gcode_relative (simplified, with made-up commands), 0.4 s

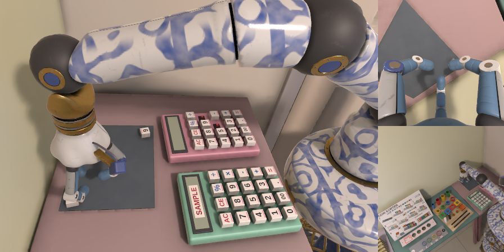R 661 48 53, -2 0 -100, 96 27 -2, 31, tips 0 -23 133, 21 12 133, -21 12 133. Base. Camera 561 385 505, -16 -73 -67, -99 11 11

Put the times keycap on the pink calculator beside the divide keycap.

G91 G1 X21.9 Y8.4 Z-25.0 A0.1 B0.2 C-2.4 S31.5
